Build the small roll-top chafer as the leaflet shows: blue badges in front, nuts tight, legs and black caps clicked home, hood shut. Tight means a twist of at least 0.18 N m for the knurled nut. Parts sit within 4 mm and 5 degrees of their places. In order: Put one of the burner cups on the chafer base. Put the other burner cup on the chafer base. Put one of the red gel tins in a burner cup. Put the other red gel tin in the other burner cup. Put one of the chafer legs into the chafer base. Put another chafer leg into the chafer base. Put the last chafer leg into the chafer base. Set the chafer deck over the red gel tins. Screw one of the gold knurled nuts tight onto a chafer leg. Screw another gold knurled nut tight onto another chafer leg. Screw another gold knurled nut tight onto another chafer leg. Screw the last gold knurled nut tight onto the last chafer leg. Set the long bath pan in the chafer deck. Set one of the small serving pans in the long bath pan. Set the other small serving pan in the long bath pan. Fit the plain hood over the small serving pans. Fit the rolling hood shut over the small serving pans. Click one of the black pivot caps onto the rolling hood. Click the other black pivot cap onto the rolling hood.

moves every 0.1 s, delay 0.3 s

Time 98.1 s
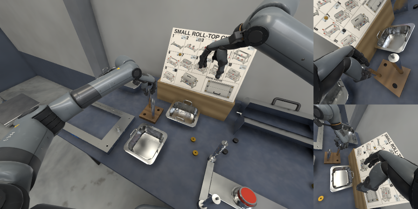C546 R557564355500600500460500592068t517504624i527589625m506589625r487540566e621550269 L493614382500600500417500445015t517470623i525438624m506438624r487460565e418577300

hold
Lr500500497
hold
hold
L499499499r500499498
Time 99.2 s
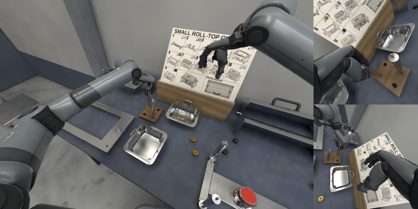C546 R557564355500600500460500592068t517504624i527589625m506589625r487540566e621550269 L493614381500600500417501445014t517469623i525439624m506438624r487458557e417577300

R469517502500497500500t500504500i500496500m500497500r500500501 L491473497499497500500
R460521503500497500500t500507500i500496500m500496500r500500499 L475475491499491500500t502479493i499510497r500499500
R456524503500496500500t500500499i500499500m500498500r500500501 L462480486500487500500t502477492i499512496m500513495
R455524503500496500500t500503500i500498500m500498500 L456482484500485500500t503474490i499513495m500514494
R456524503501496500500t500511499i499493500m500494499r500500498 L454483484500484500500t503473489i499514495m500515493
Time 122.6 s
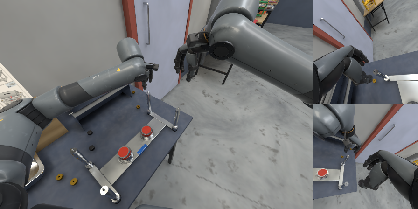C546 R530562345500600500463500593043t517517623i526577625m506577625r487540567e612551280 L490586370500600502471502404043t517483623i526423625m506424625r487460567e411568299

L487458489499516500500
L489466491500513500500
L494481495500508500500
hold
hold
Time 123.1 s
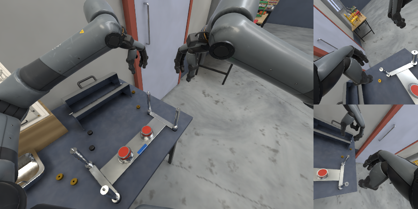C546 R530562345500600500463499593043t517517623i526577625m506577625r487540567e612551280 L483563364500600502442502418043t517483623i526423625m506423625r487460567e404557296

L501500500
hold
hold
R500499499
R500499498
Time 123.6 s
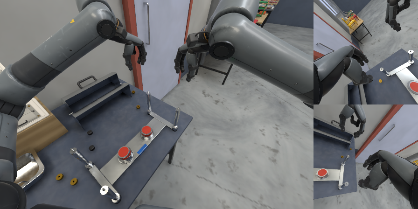C546 R530562345500600500463499593043t517517623i526577625m506577625r487540567e612551280 L483561363500600502441502420043t517483623i526423625m506423625r487460567e404557296

hold
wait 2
Lt500502500i500497500m500499500
Lt500510501i501489501m500492501r500501509
Lt500520501i502478501m500482502r500492534
Lt501522500i502477499m500476500r498467551
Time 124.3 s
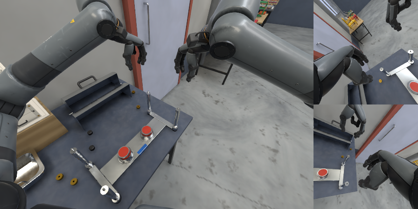C546 R530562344500600500463499593043t517517623i526577625m506577625r487540567e612551280 L483561363500600502441502420044t517483623i526423625m506423625r487460567e404557296

Lt500520497i501486498m500478499r496441542
Li501493497m500487498r496447519
hold
Lr499486498
Lr499492498
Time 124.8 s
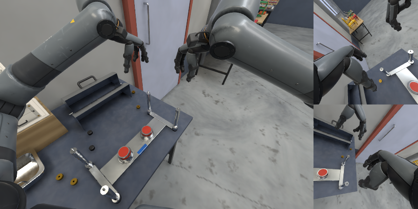C546 R530562344500600500463499593043t517517623i526577625m506577625r487540567e612551280 L483561363500600502441502420096t517509623i529397624m506396625r484417623e404557296

B500500503
B500500508
Lr500499500 B500500516
B500500525
R498500500 L498500500 B500500532
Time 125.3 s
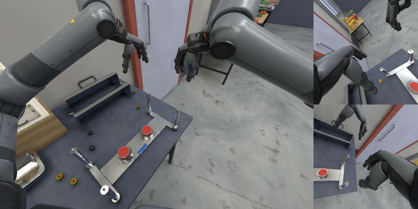C546 R530562344500600500463499593043t517517623i526577625m506577625r487540567e612551280 L483561363500600502441501420096t517513622i529398625m506393624r482393621e404557296

B500500538
R498499500 L498500500 B500500544
B500500551
B500500556
B500500561
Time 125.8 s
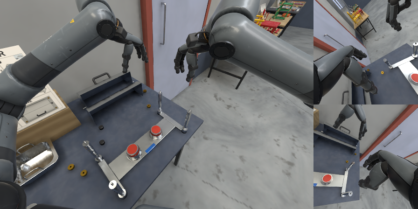C546 R529562344500600500463499593043t517517623i526577625m506577625r487540567e612551280 L482561363500600502441501420096t517513622i529398625m506393624r482393621e404557296

B500500566
R499500499 L499500499 B500500570
B500500575
L499499499 B500500577
B500500580
